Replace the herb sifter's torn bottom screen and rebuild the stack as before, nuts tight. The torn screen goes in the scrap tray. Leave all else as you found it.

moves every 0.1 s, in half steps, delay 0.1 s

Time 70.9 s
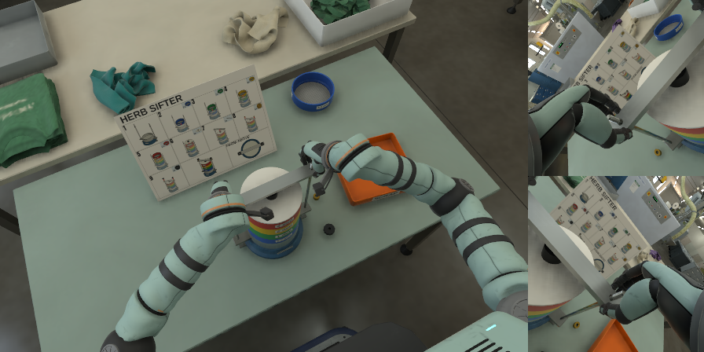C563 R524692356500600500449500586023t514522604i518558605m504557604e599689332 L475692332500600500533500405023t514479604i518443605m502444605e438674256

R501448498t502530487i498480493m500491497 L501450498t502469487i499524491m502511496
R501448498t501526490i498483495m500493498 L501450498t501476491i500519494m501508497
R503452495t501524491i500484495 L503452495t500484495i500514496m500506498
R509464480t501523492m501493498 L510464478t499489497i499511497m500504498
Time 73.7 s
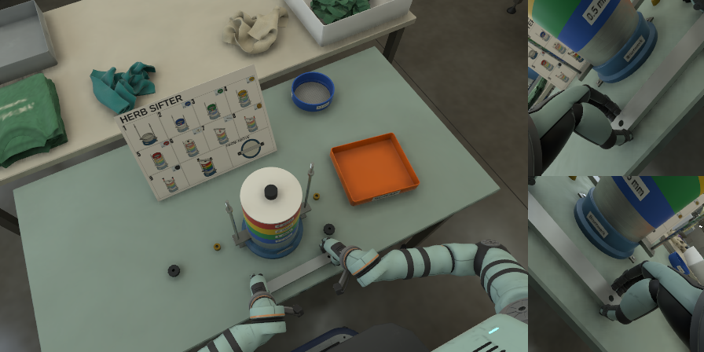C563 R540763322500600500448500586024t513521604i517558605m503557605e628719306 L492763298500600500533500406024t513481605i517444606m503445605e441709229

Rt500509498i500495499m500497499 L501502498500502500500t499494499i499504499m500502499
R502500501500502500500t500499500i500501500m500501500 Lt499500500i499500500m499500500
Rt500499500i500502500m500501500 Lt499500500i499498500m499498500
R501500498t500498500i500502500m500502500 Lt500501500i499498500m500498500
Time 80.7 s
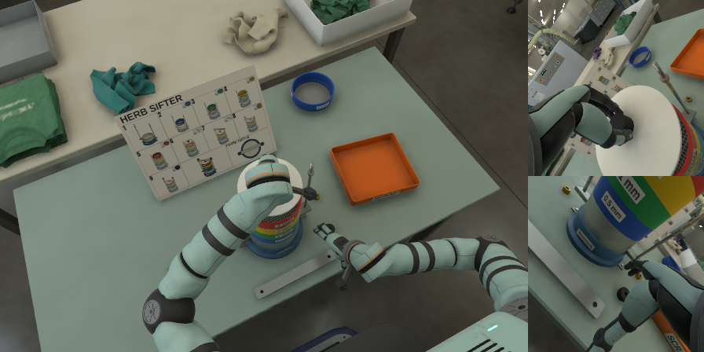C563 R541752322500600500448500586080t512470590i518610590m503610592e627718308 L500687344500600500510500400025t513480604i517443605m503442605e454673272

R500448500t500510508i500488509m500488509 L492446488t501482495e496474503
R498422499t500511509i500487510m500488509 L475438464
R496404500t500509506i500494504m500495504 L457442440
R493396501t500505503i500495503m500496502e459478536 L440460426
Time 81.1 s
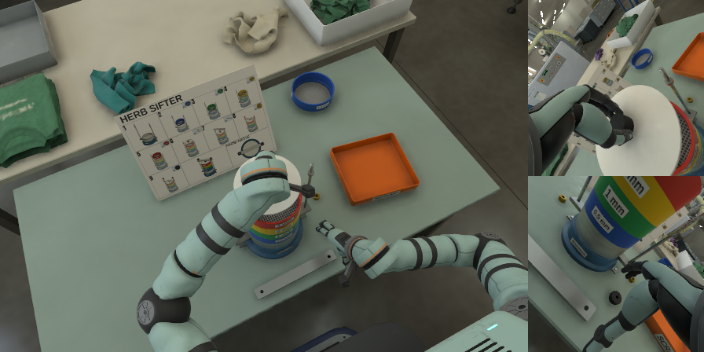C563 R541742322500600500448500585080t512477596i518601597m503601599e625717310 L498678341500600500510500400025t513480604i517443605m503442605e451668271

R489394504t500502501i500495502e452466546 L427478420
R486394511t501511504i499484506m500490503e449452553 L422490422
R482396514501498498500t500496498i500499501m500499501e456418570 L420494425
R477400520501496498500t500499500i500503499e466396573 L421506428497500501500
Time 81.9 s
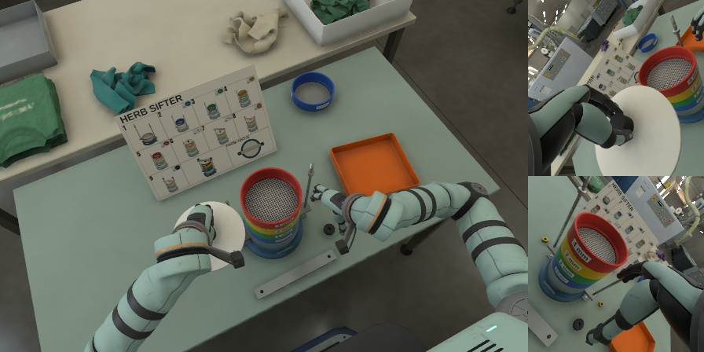C563 R530698332500600500443500582080t513489602i518591602m503594602e604689332 L466682309500600501510501400025t513480604i517443605m503442605e427676234

R427470558500492500500e425506491 L477600478
R418484548501490503500e419508484 L484602482499500502500
R414498533503486504500i500501500e423508480 L490602484
R419522509504482502500e437518475 L492600488
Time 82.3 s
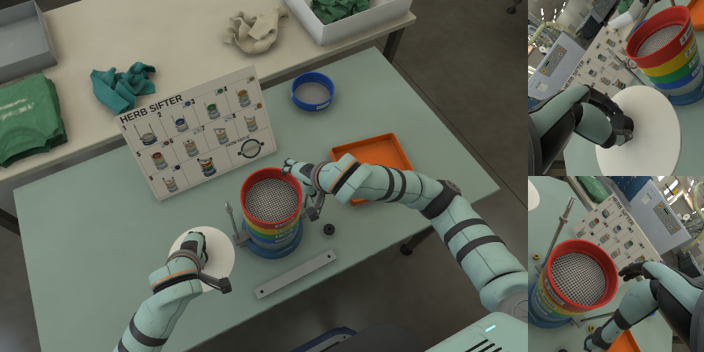C563 R515692343501600499438502578080t513483600i518596600m503597601e591689330 L461702305500600500510500400025t513480604i517443605m503442605e429690225

R432546490504482502500 L495602491499500502500
R463558489503490503500 L497604492e541570464
R489558495501496503500 L498604495
R503552499501498503500 L502604496
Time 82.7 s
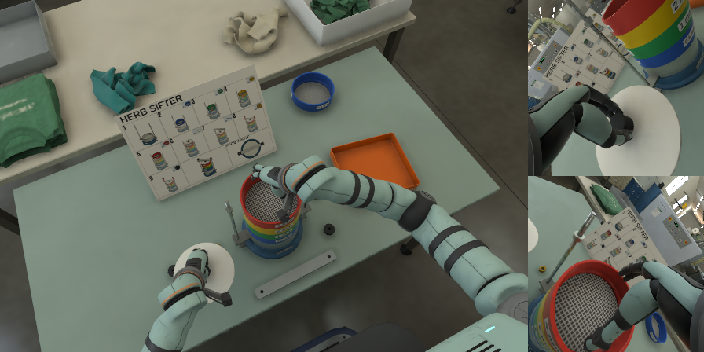C563 R500703343501600500429501571080t513482600i518596600m503597601e581695325 L458729303499600499510500400025t513480604i517443605m503442605e439710213

R505542498 L504602497
R504524497 L502594496
L501582498
L502556501
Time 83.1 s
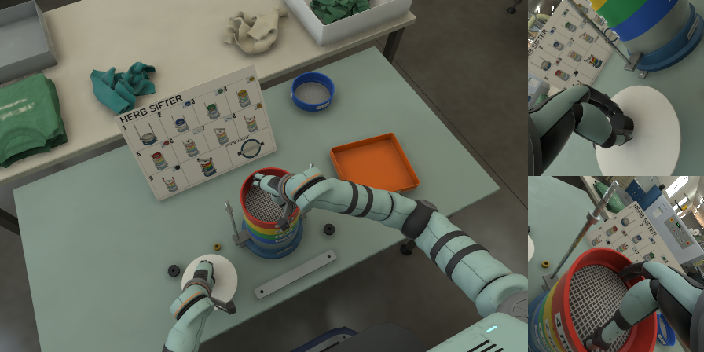C563 R500710343500600500429500570080t513482600i518596600m503597601e583699323 L458749303499600499510499400025t513480604i517443605m503442605e445716208

L504532500
L503512499
L503500499
hold
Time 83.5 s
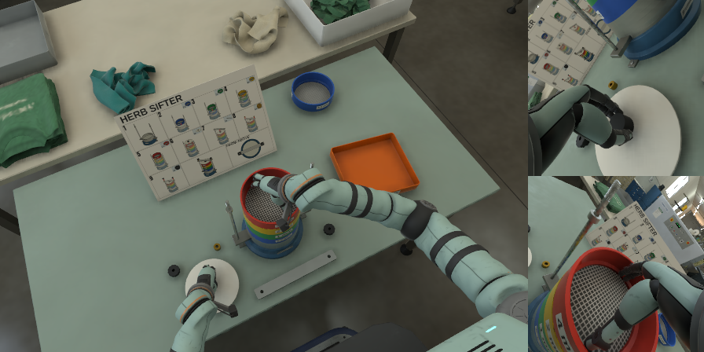C563 R500710343500600500429500570080t513482600i518596600m503597601e583699323 L458758303499600500510500400025t513480604i517443605m503442605e448719207

hold
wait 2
R504496500 L504498502
L505498503
L504496500
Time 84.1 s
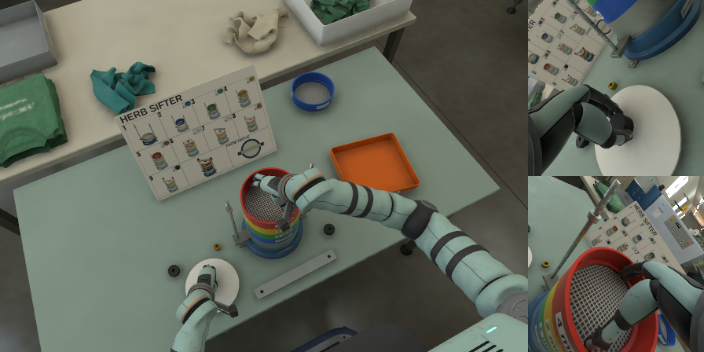C563 R500710343500600500429500570080t513482600i518596600m503597601e583699323 L458758303499600500510500400025t513480604i517443605m503442605e448719207

hold
hold
Rt500495496i500506496m500506496 L503498499500502500500t500490498i500506499m500504499
R504496497500502500500t499490493i500511492m500511492 Lt500499500i500501500m500501500
Rt499488491i500513490m500513490 Lt500501500i500499500m500499500
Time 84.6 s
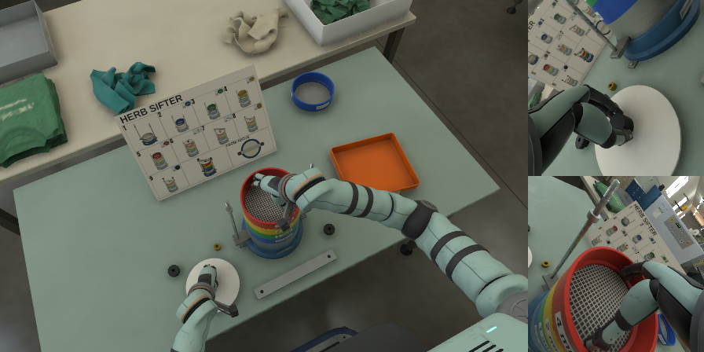C563 R500710343500600500429500571080t513481599i518599598m503599599e583699323 L459758303499600500509500400025t513480605i517443606m503442605e448719207

Rt500490493 Lt500501500i500498500m500498500
Rt502490492m500511493 Lt500502500i500498500m500497500
R503496499t502488489m500512493 L501494498t500502500i500497500m500497500
Rt501486486i500504497m500513491 L501484498t500507500i500493500m500494500
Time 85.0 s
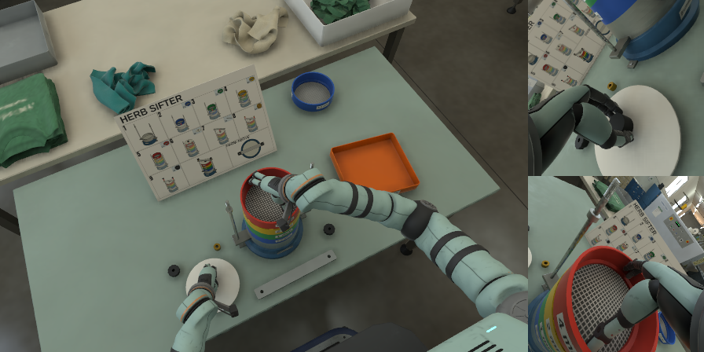C563 R500710343500600500430500571080t512479597i518607591m504602595e583699323 L459758303499600500509500400031t513483605i517440606m503439605e448719207

R503494499t501485485m500515491 L503470499t500505500
R503486499500498500500t501483484i500505497m500516490 L503456499
R503476499t502481483m499517489 L502446501t500501500m501499500
R503462499t503480481i500505496m499518488 L502452501
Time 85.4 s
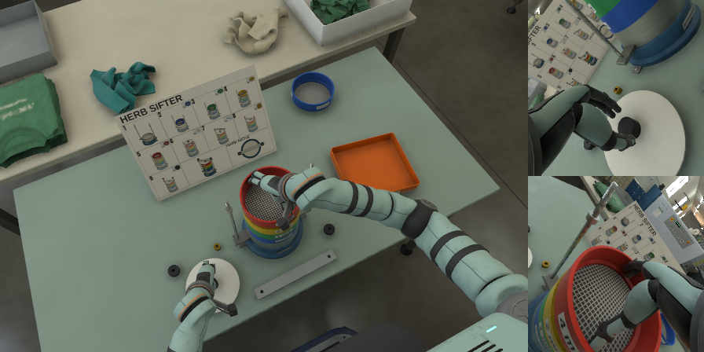C563 R500709343500600500429500570080t511479595i518608592m504603595e583698324 L458751303499600500509500400041t513487605i517434606m503434605e446718208

R504452497t503478480i500506495m499519487 L503464499499498502500
R504452497t504477478m499520486 L501478498
R503460499t505476476i500507494m499521484 L501492498500500500500
R503476499t505474474m498522483 L503496499t500499500
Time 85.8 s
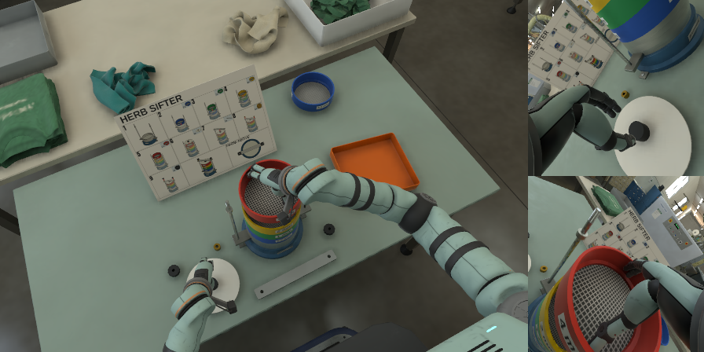C563 R500700343500600500429500570080t511479595i518608591m504604595e581694325 L458745303498600500510500400041t513488605i517434606m504434605e443715209

R503488499t506473472i500508494m498523482
Rt506472470m498524481
Rt506471468m498525480
Rt507471468i500509494m498526479
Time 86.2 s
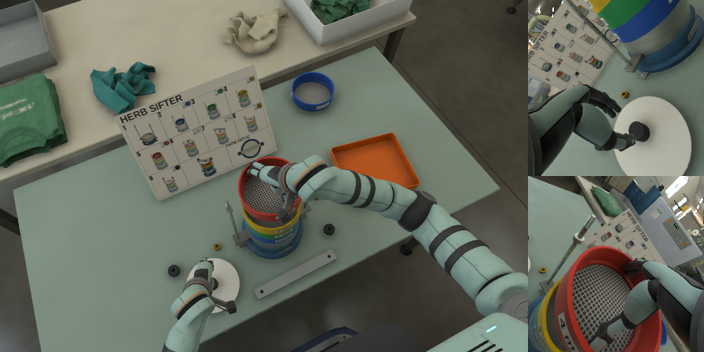C563 R500698343500600500429500570080t510479595i517608591m504604594e581692326 L458745303499600500509500400040t513487605i517434606m504434605e443715209

Rt509470467i500509493m498527478
Rt509470467m498527477
Rt508470466i501510492m498527476
Ri501510492m498528475 Lt500502500i500497500m500499500
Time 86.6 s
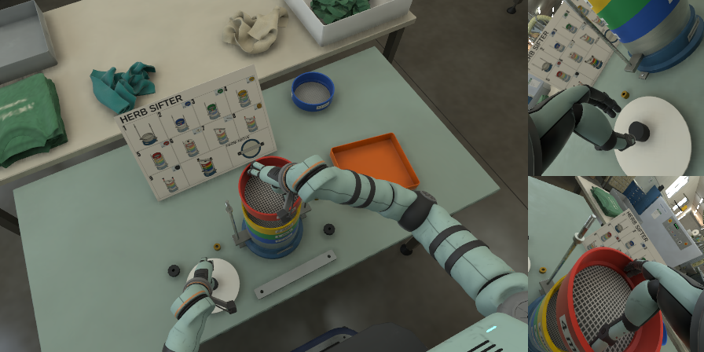C563 R500698343500600500429500570080t507480596i517608591m503606594e581692326 L458745303499600500509500400040t513487605i517434606m504434605e443715209

Rt508469465i501510491m498528474 Lt500513500i500484498m500491499
Rt511469465i502510491m499528474 Lt500529495i500469492m500476496
Rt512468465i503510491 Lt499538489i500462486m500467492
Rt512468465 Lt499533485i500470485m500464486
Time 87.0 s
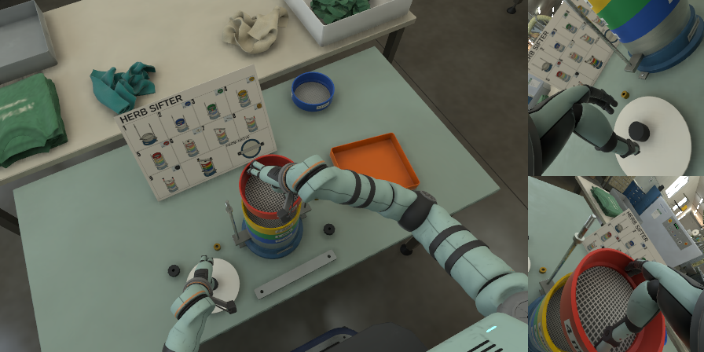C563 R500698343500600500429500570080t502482596i516610590m503608593e581692326 L458745303499600500509500400074t513504604i517414602m504420604e443715209

Rt513467465i504509492 Lt500520487
Rt513467465i504509492
Rt513467465m500525475 Lt501503496m500495497
Rt513467465 Lt500501499i500499500m500499500
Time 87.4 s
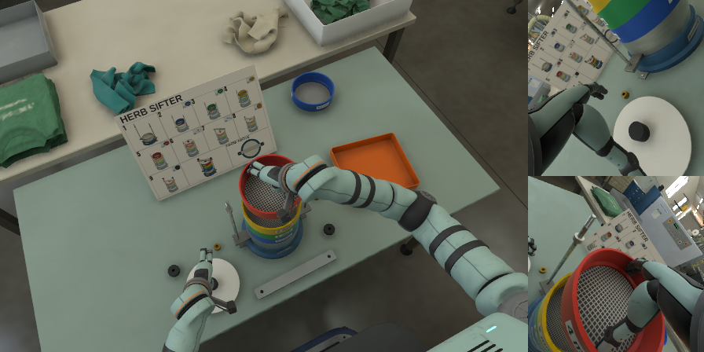C563 R500698343500600500429500570080t501482596i517610589m503609593e581692326 L458745303499600500509500400081t512530590i518391590m504391591e443715209

R503480499t513467465m500524475 L509484500t500494505i500505505m500506505
R504454500t513467465i504509492m499524475 L522466501t500489509i500511509m500512509
R511426501t513467465 L538446504t500489509i500512509m500512509e499498530
R516402503t513467465i504509493 L552426507t500492506i500506505m500505504e498494547
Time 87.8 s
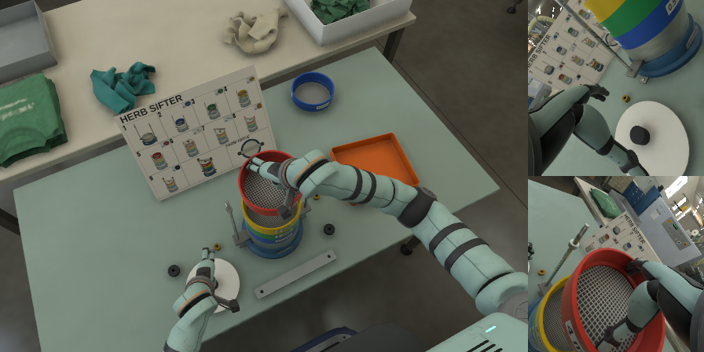C563 R500692344500600500429500570080t501482596i517610589m504609593e580689327 L461741303499600500509500400081t512524595i517397595m504397597e443715211

R532396508t513467465 L558414509500500500500t500495503i500505504m500504503
R550402516499500502500t513467465 L559412510i500503502m500503501
R570424526t513467465m498524476e542458524 L560414513t501486504i500517505m500511503
R589454532e561484520 L560416517t500503498i500501501m500501501
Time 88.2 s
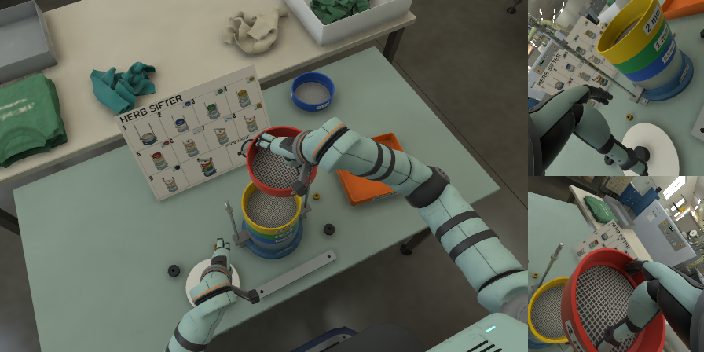C563 R508671347499600500429500570080t501482596i517610589m504609592e581675332 L474723306499600500510500400081t513517600i517403600m504403601e442711223

R600488536t513467465i505509493e577508514 L562422529t500499500i500501500m500499500
R602514536498500499500t513467465e583530506 L563428545499500497500t500486503i500508502m500504501
R600532536t513467465e581544496 L560444561t501502499i500497498m500498499
R599540533498500499500t513467465m497524476e578554488 L554460574t500504498
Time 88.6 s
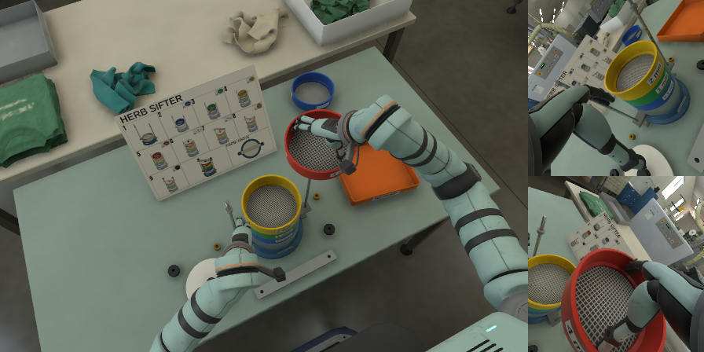C563 R529671355499600499429500570080t500482596i517610590m504609592e598676336 L487707314499600499510500400081t513509602i517412603m504407602e442702243

R597546529t513467465e573558481 L546478581
R594552526t513467465e567560474 L541494587
R593554523t513467465e563562465 L536512588
R591556522498500499500t513467465i506509492m496524476e556562460 L530528582t500501500
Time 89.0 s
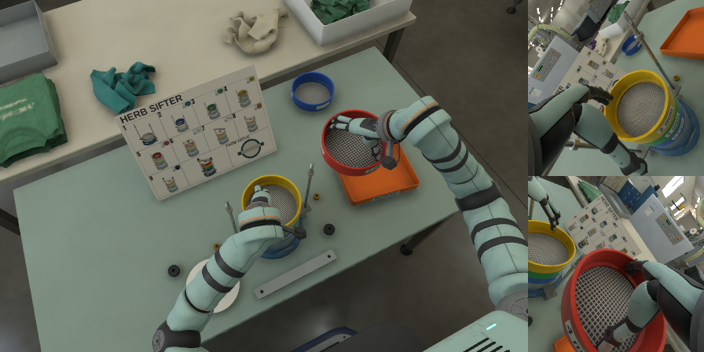C563 R553683362498600499429500570080t500482596i517610590m504609592e618692329 L498705336500600498510498400081t513517599i518404600m504403601e456696264

R591558522t513467465e549560457 L520542556
R590560520t513467465i506509491e542560453 L509552524
R586562518t513467465e534556450 L500552504
R585564517t513467465e528552449 L497546496
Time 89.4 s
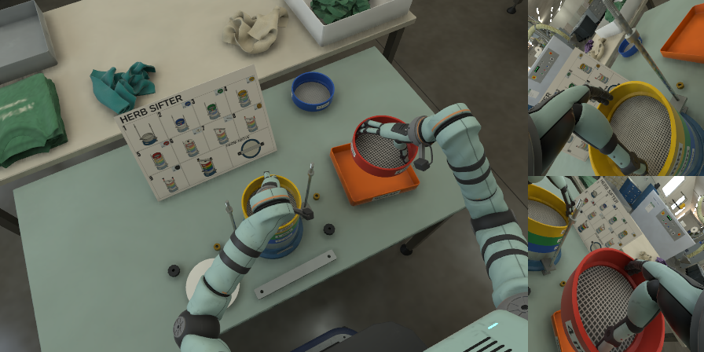C563 R573697368498600498428500570080t500482596i518610589m504609592e628705319 L501716344500600499510499400081t513517599i517404600m504403601e462700266

R587564516t513467465m496523476e521550450 L497530496503500499500
R587566516t513467465e516544452
R586568518498502499500t513467465e512538455 L499500497
R585566517t513467465e508532460
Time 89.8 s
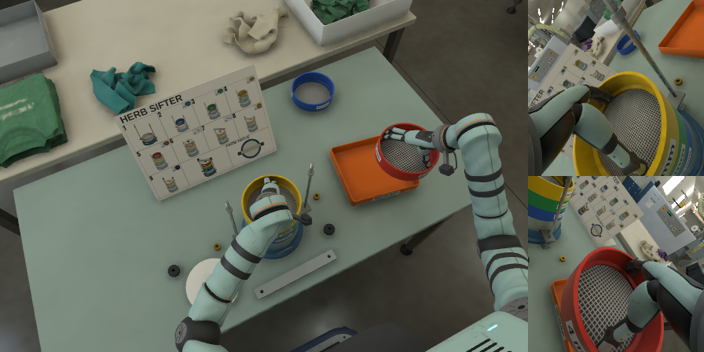C563 R589709371497600497428500570080t500482596i518610589m504609592e632713311 L501720344500600500510500400081t513517599i517404600m504403601e462702264

R585566515t513467465e505528465
R584568515t513467465i505509493m496524476e504522469
R584568515t513467465e503518475
R584568515t513467465e504512482
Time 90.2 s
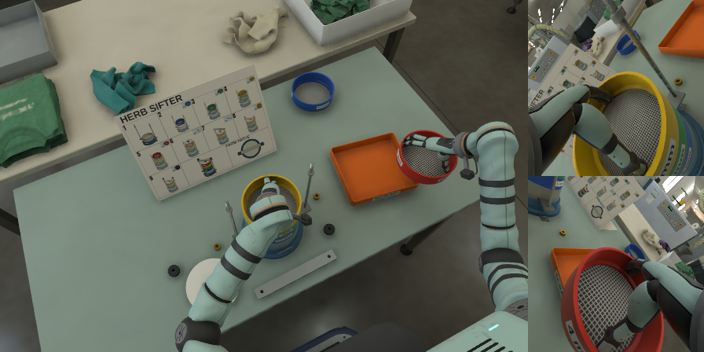C563 R608725376497600497429500570080t500482596i518610589m504609592e634719302 L501720344500600500510500400081t513517599i517404600m504403601e462702264

R584570515498500499500t513467465i506509493e505506489
R582570514t513467465m496525476e505500494
R580572513t513467465e507498499
R580572513t513467465m496525476e508492506
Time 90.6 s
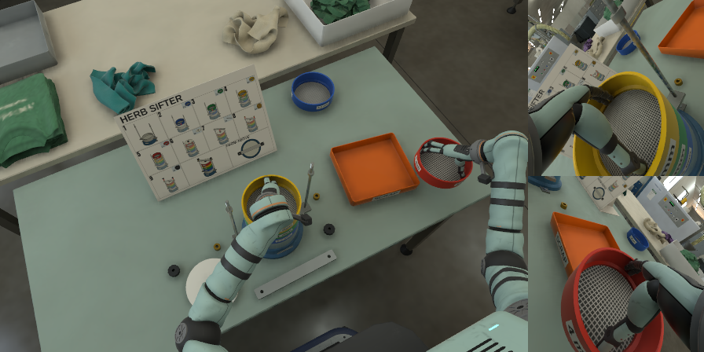C563 R628743380496600495428500570080t500483596i518610590m503610592e635720300 L501720344500600500510500400081t513517599i517404600m504403601e462702264

R572572511t513467465
R560570508
R540558503t513466465
R518540499
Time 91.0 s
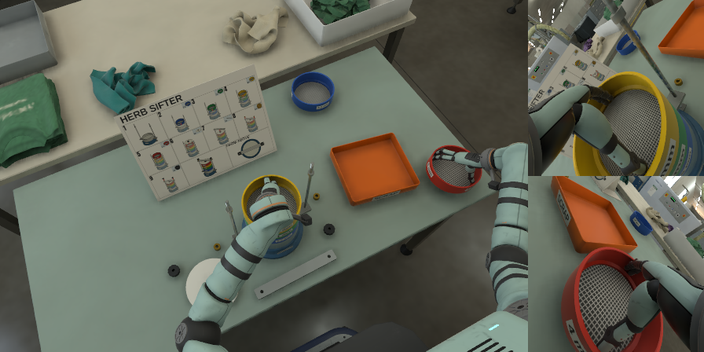C563 R641757383496600495428500570080t501483596i518610590m503610592e637718302 L501720344500600500510500400081t513517599i517404600m504403601e462702264

R504522497t513466465
Rt513466465i506508492
hold
Rt513466465
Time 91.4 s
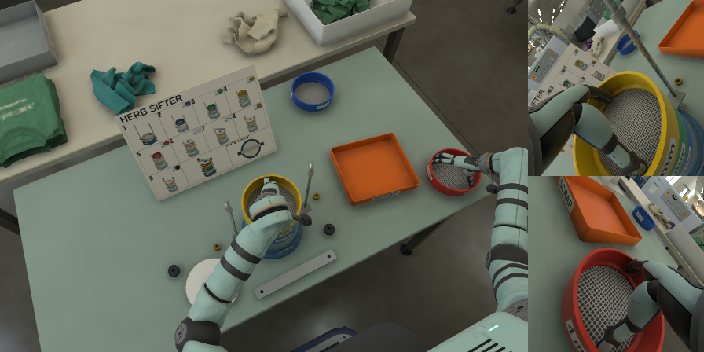C563 R642761383498600496429501570080t500483596i518610589m503610592e637717302 L501720344500600500510500400081t513517599i517404600m504403601e462702264

Rt513466465
Rt513466465
Rt513466465m497523476
Rt513466465 L497496496
Rt513466465 L495496496
Rt513466465 L497498496
hold
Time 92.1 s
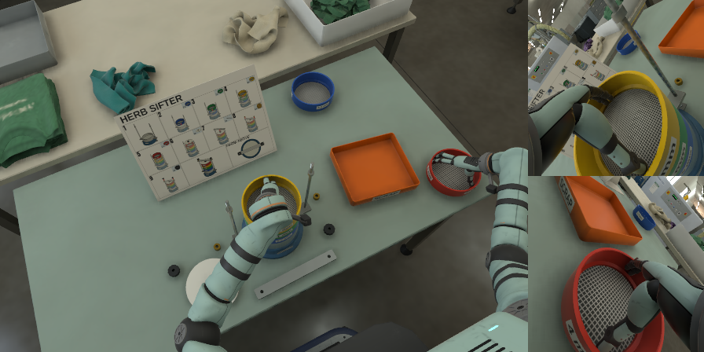C563 R642761383498600496429501570080t500483596i518610589m503610592e637717302 L500720343500600500510500400081t513517599i517404600m504403601e461702264

Rt513466465
Rt512477486i502501501m499510494 Lt500503499i500496498m500496498
R500498500t512492499i500492507m500495505 L499496497500502500500t499509494i500491493m500490493
R499500502t511498502i500488509m500490508 Lt498513490i500487490m500486490
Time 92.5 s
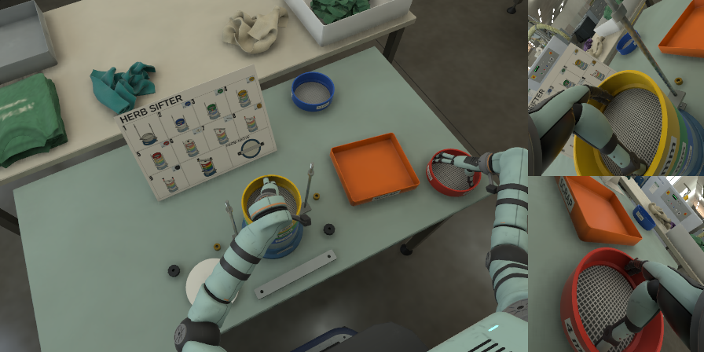C563 R642761383497600496429501570080t506481598i519609591m504607594e637717302 L500720343500600500509500400081t513520598i518401598m504400599e461702264

R498502504t506498500i499493505m500497503
R499500506t503513505i499488505m500494501 Lt501509491m500490493
R500496504t503537507i499476506m500486502 Lt503511489i500496497m499488492
R499494502t505552504i499466506m500480503 Lt503513488m499487491
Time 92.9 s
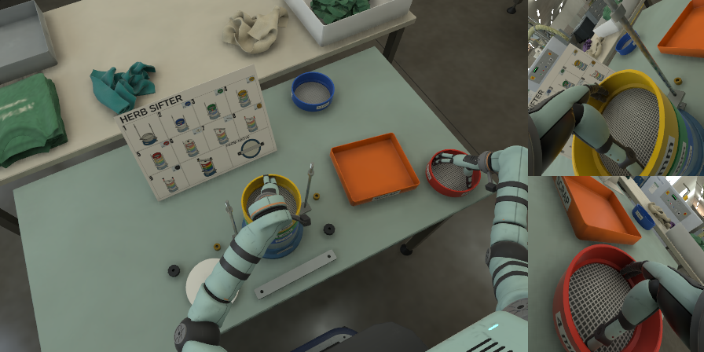C563 R642762385497600496429501570080t512485601i518597598m504600598e637716304 L500720344500600500509500400081t511522596i518393592m504398596e461702264

Rt505547499i499471504 Lt503515487i500496497m499486490
R498494499t499472493i501516498m500506502 Lt502517486i501496497m499485490
Rt497457494m500512500 Lt502518484i501495497m499483489
Lt502520482m498482488
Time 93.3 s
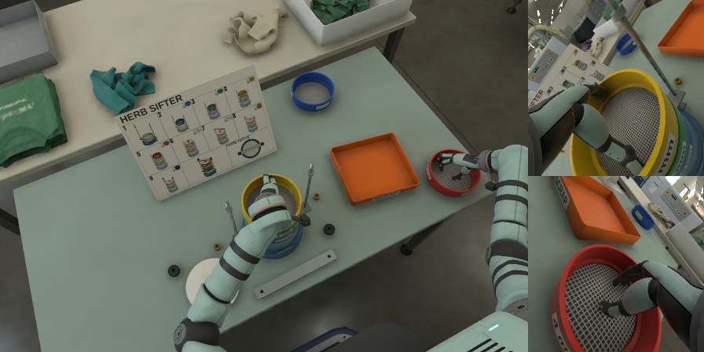C563 R642762385497600496429501570077t514501605i518588603m504593602e637716305 L500720343500600500509500400081t512521595i517392591m504397595e461702264

Lt503521481i501494496m498480487
R499496497m500502500 Lt503523479m498479486
R497496496 Lt503524477i501493495m498478485
R495494496 Lt503526475m498478484
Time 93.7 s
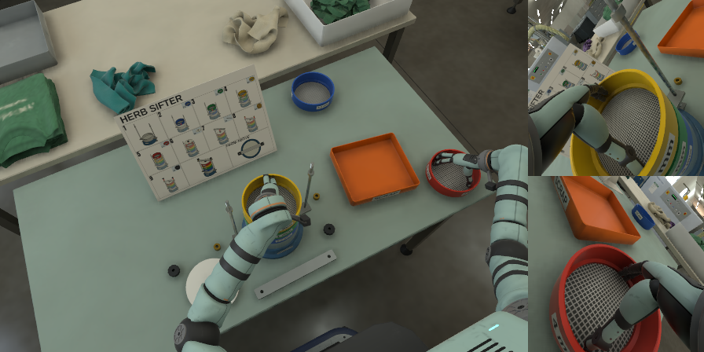C563 R642762385497600496429501570080t513482599i518597600m504597601e637716305 L500720343500600500509500400081t512521595i517392591m504396595e461702264

Lt503527472i501493494m497477482
Lt504528470i501492494m497476481
Lt505529468m497475480
Li502491494m497474479
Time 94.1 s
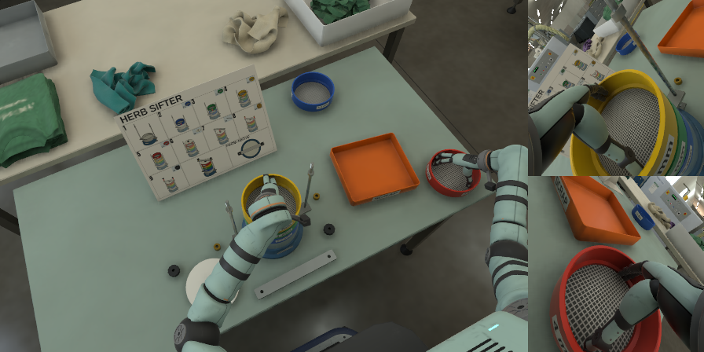C563 R641761385497600496429501570080t513482599i518597600m504598601e637716304 L500720344500600500509500400081t510521595i517392591m504396595e461702264

R499484497 L499492497t507529467i502491493m497473478
R499460497 L499482497t507530466i502490492m497473476
R499444497 L499468497m496473475
R499442497 L499456497t508530466i503490491m496473474
